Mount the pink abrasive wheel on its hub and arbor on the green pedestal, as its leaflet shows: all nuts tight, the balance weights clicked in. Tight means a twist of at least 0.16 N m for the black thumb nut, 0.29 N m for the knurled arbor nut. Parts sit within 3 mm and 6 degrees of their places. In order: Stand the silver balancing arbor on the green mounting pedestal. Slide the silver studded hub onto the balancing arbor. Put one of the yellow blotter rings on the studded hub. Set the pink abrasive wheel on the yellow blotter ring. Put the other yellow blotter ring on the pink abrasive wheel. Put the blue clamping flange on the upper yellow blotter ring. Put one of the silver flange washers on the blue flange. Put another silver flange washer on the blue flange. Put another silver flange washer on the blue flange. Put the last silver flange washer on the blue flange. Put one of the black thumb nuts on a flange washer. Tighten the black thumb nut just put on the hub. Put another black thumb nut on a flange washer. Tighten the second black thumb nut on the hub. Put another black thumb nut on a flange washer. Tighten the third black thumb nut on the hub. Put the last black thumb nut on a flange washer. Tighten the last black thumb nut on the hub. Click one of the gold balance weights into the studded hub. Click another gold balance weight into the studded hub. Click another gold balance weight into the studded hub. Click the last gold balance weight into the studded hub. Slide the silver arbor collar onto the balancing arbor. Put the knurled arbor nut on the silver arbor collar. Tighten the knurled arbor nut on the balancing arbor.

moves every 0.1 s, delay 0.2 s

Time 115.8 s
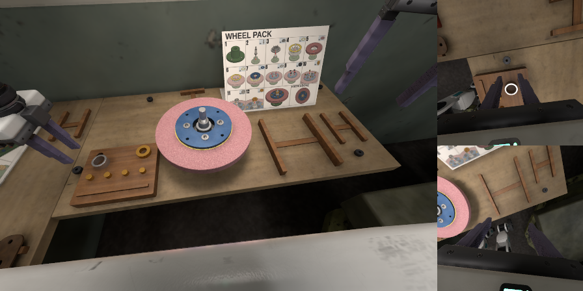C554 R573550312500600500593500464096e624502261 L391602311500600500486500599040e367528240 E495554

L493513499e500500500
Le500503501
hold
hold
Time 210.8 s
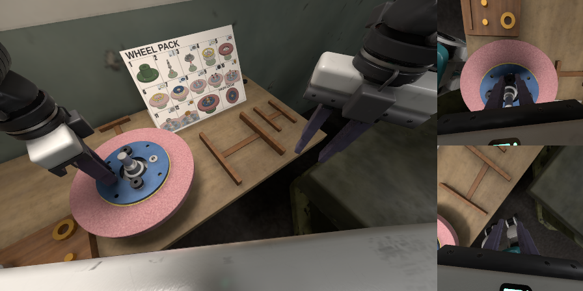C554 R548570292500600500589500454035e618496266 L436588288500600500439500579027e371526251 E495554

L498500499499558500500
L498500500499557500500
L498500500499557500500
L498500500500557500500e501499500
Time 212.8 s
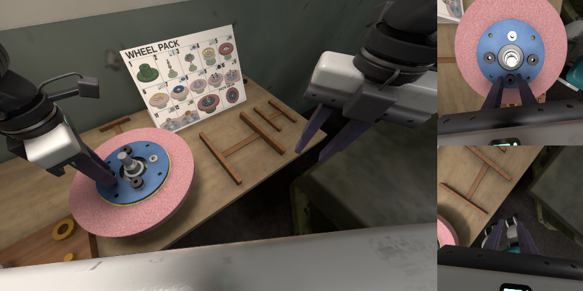C554 R548570292500600500589500454035e618496266 L436588288500600499573499431034e371530252 E495554

L500500500500443500500
L500500500500443500500
L500500500500442500500
L500500500500442500500e501495499
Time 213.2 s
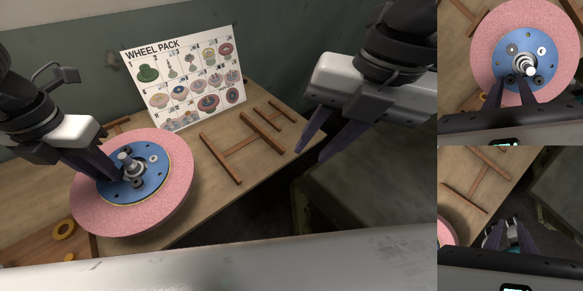C554 R548570292500600500589500454035e618496266 L436588288500600499600500509034e371529252 E495554

L500500500500443500500
L500500500500443500500
L500500500500443500500
L500500500500443500500
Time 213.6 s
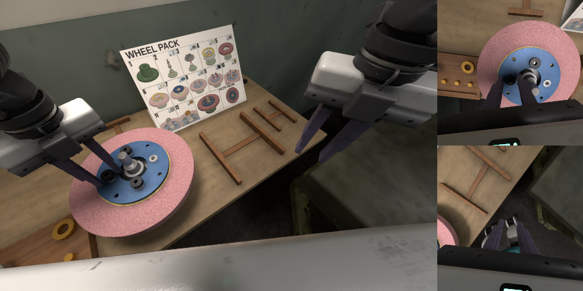C554 R548570292500600500589500454035e618496266 L436587288500600499556500583034e371527252 E495554

L500500500500443501500e499495499
L500500499500443501500
L501500500501443500500
L500500500500443500500
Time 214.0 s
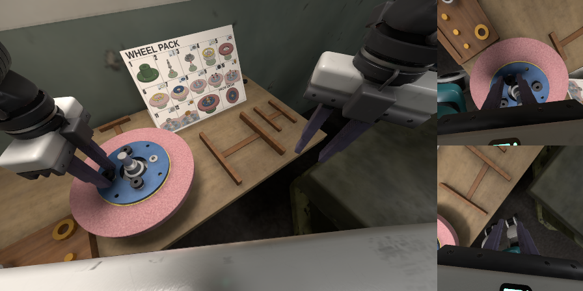C554 R548570292500600500589500454035e618496266 L436588288500600499471501596034e371527251 E495554

L500500500500442500500e501494499
L500500500500442500500
L500500500500443501500
L500500500500443501500
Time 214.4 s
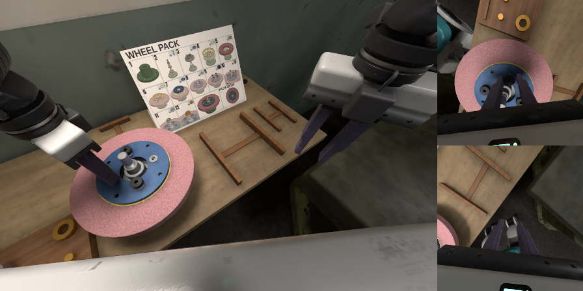C554 R548570292500600500589500454035e618496266 L436588288500600499407500538034e371525251 E495554

L500500500501443500500
L500500500501443500500e500496498
L500500500500443500500
L500500500500443500500
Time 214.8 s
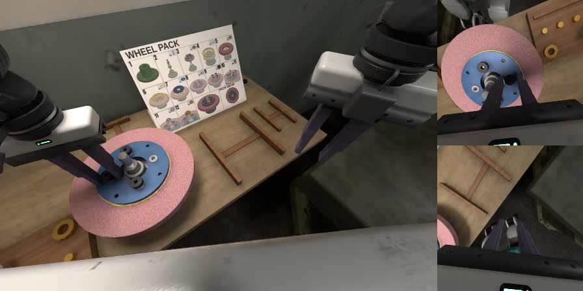C554 R548570292500600500589500454035e618496266 L436588288500600500412500453034e371525251 E495554

L500500500500443501500e500496500
L500500500500443501500
L500500500500446500465
L500500500500467500500
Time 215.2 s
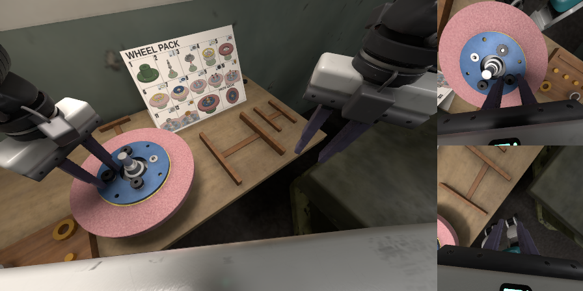C554 R548570292500600500589500454035e618496266 L436588288500600500481500402034e371523250 E495554

L500500500500489500500
hold
hold
hold
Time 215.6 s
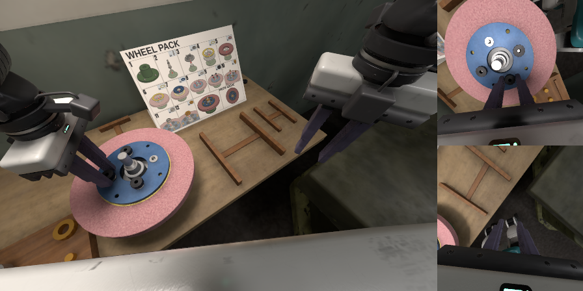C554 R548570292500600500589500454035e618496266 L436588288500600500521500402027e371523251 E495554

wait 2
L500500500500525500500e501498500
L500500500499550500500
L500500500499557500500
L500500500500557499500
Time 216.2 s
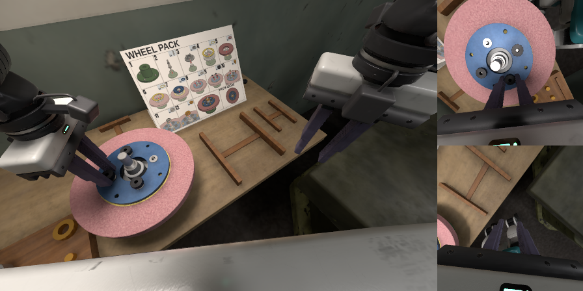C554 R548570292500600500589500454035e618496266 L436588288500600500506500400026e371522250 E495554

L500500499499557499500e499502499
L500500499499557500500
L500500499500557500500
L500500499500557500500
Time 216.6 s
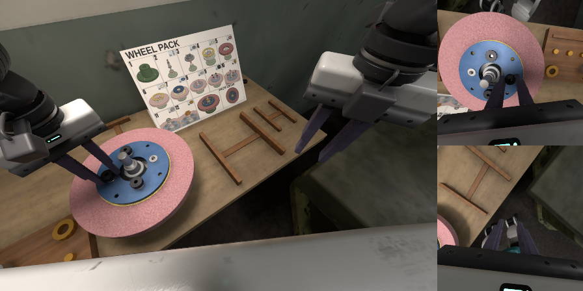C554 R548570292500600500589500454035e618496266 L436588288500600499427500432026e371523251 E495554

L499500499500557500500e500501500
L499500499500558500500
L499500499499558500500
L499500499499557500500
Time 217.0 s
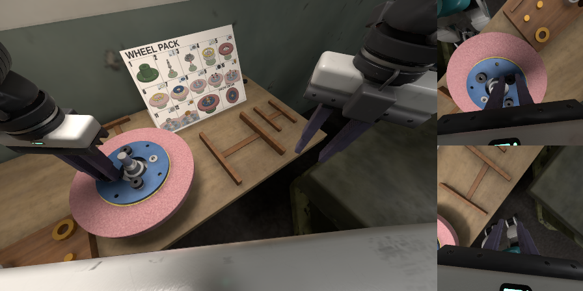C554 R548570292500600500589500454035e618496266 L436588288500600500401500514026e371525251 E495554

L499500499500557500500e500500499
L499500499499557500500
L498500499499557500500
L498500500499557500500
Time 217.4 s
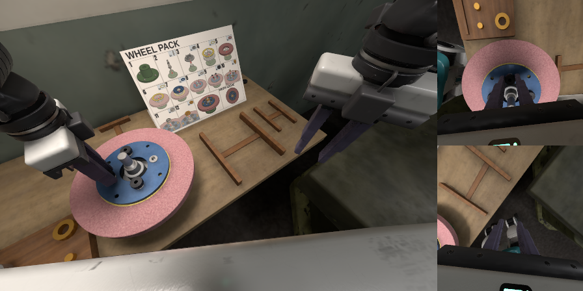C554 R548570292500600500589500454035e618496266 L436588288500600500448500586026e371526251 E495554

L498500500499557500500e499502500
L498500500500557500500
L498500500500558500500
L499500500500558500500e500500500
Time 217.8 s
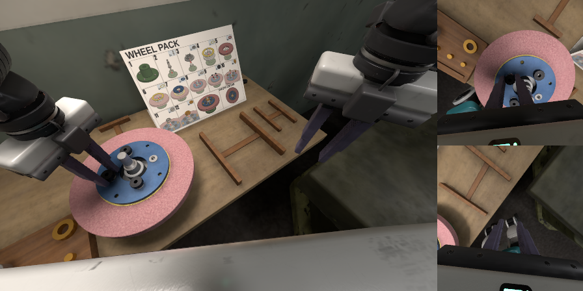C554 R548570292500600500589500454035e618496266 L436588288500600500533500594026e371527252 E495554

L499500500500557500500
L499500501500557500500
L499500501500557500500
L499500501500557500500e499502500
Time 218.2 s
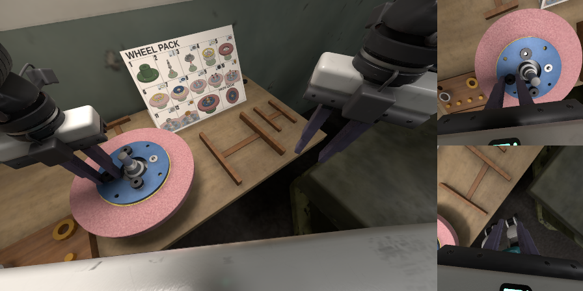C554 R548570292500600500589500454035e618496266 L436588288500600499594500533026e371528252 E495554

L499500501500557500500
L500500501500553499510
L500500501500533499509
L500500500500511500500
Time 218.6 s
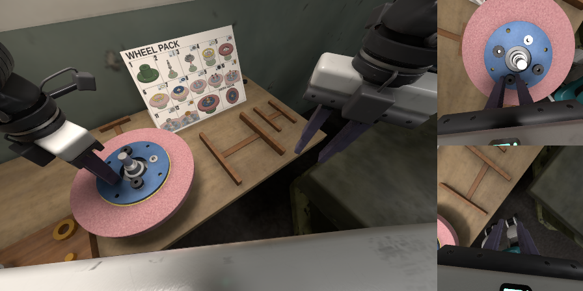C554 R548570292500600500589500454035e618496266 L436588288500600499586500448026e371530252 E495554

hold
hold
hold
L500500500500496500500
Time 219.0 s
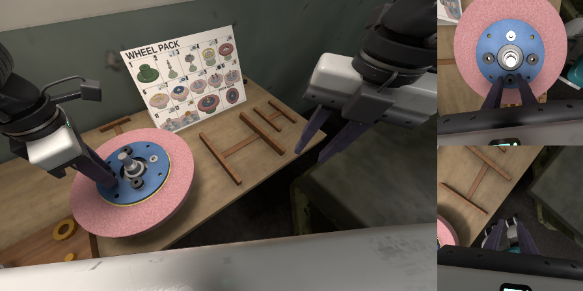C554 R548570292500600500589500454035e618496266 L436588288500600499567500426035e371531252 E495554

L500500500500475500500e499496498
L500500500500454500500
L500500500500445500500
L500500500500443500500
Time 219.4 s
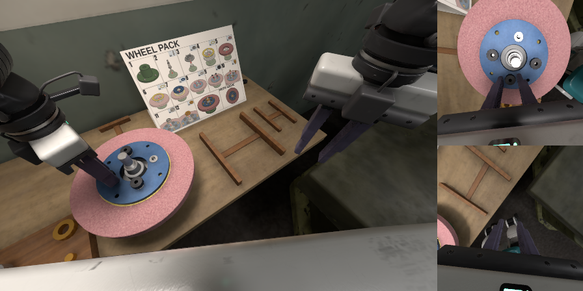C554 R548570292500600500589500454035e618496266 L436588288500600499584500446035e371530252 E495554

L500500500500442500500e501494499
L500500500500442500500
L500499500500443500500
L500500500500443500500
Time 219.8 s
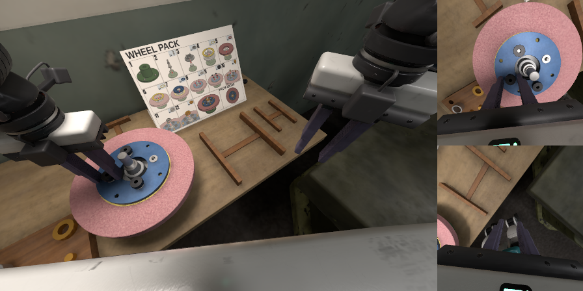C554 R548570292500600500589500454035e618496266 L436588288500600499595500531035e371528252 E495554

L500500500500443501500
L500500500500443501500e500495500
L500500500500443500500
L500500500500443500500
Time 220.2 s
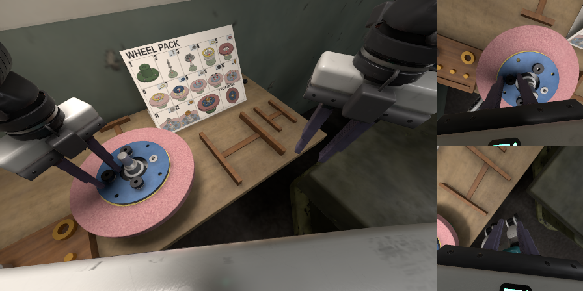C554 R548570292500600500589500454035e618496266 L436588288500600499537501593035e371528252 E495554

L500500500500443500500
L500500500501443500500e500497498
L500500500501442500500
L500500500500442500500
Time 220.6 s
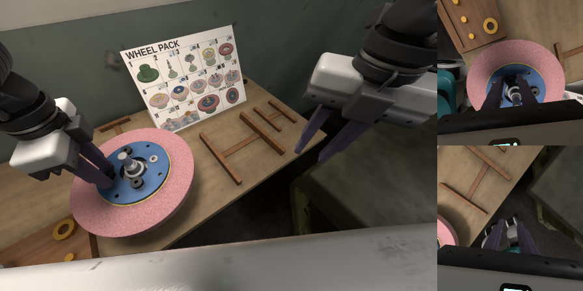C554 R548570292500600500589500454035e618496266 L436588288500600499451501587035e371527251 E495554

L500500500500443500500e502494500
L500500500500443501500
L500500500500443501500
L500500500500443500500
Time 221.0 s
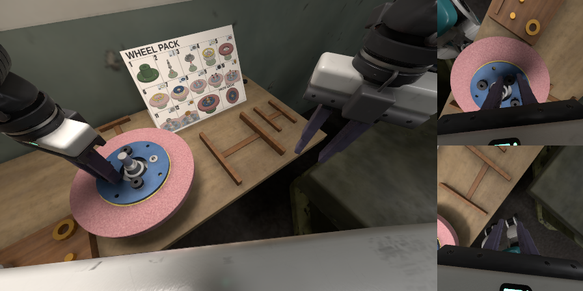C554 R548570292500600500589500454035e618496266 L436588288500600500401500517035e371525251 E495554

L500500500500443500500
L500500500500443500500e500494498
L500500500500443500500
L500500500500443501500
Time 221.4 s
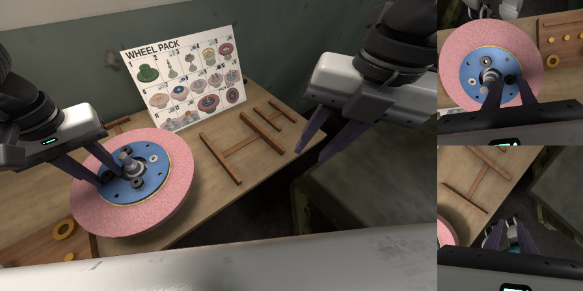C554 R548570292500600500589500454035e618496266 L436588288500600499424500435035e371524251 E495554

L500500500500443501500
L500500500500446500465
L500500500500467500500
L500500500500489500500
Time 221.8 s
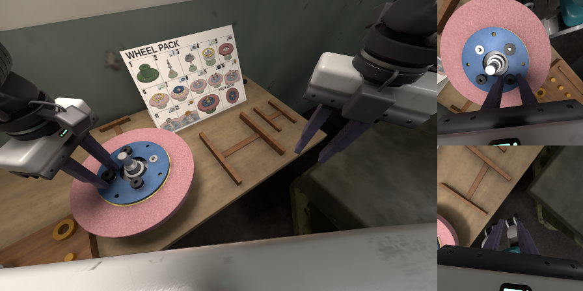C554 R548570292500600500589500454035e618496266 L436588288500600499502499400035e371523251 E495554

hold
hold
hold
hold
hold
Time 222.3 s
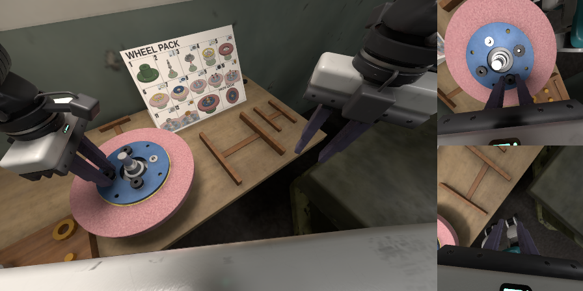C554 R548570292500600500589500454035e618496266 L436588288500600500521499402026e371523250 E495554

L500500500500525500504e501497500
L500500500500550500500
L500500500500557500500
L500500500500557500500
L500500499500557500500
